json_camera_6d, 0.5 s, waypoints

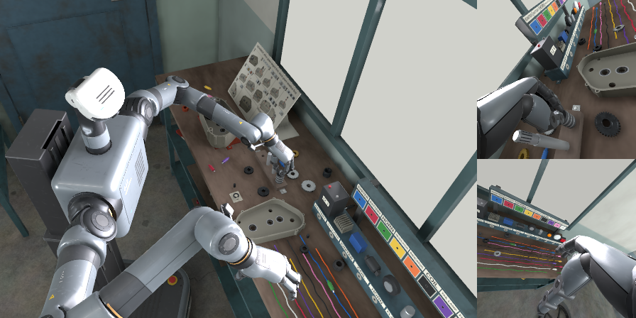R 61 270 907, -5 66 75, 99 10 -2, 96, tips 17 -13 122, 29 106 123, 6 107 125, -18 107 121. L 168 48 1597, 0 68 73, -90 -33 30, 4, tips 17 -36 123, 24 -55 125, 6 -58 124, -13 -40 65. Base. Camera 1303, 5 -66 -75
{"right": {"position": [0.061, 0.270, 0.907], "rotation": [0.090, -0.742, 0.664, 0.995, 0.100, -0.024], "gripper": 0.096, "thumb": [0.017, -0.013, 0.122], "index": [0.029, 0.106, 0.123], "middle": [0.006, 0.107, 0.125], "ring": [-0.018, 0.107, 0.121]}, "left": {"position": [0.168, 0.048, 1.597], "rotation": [-0.444, 0.657, -0.609, -0.896, -0.328, 0.299], "gripper": 0.004, "thumb": [0.017, -0.036, 0.123], "index": [0.024, -0.055, 0.125], "middle": [0.006, -0.058, 0.124], "ring": [-0.013, -0.040, 0.065]}, "base": [0.000, 0.000, 0.000]}

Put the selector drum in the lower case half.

{"right": {"position": [0.061, 0.270, 0.907], "rotation": [0.090, -0.742, 0.665, 0.995, 0.100, -0.024], "gripper": 0.096, "thumb": [0.017, -0.013, 0.122], "index": [0.029, 0.106, 0.124], "middle": [0.006, 0.107, 0.125], "ring": [-0.018, 0.107, 0.121]}, "left": {"position": [0.171, 0.015, 1.566], "rotation": [-0.452, 0.654, -0.607, -0.892, -0.335, 0.303], "gripper": 0.000, "thumb": [0.019, -0.056, 0.116], "index": [0.023, -0.045, 0.121], "middle": [0.006, -0.048, 0.119], "ring": [-0.013, -0.040, 0.059]}, "base": [0.000, 0.000, 0.000]}
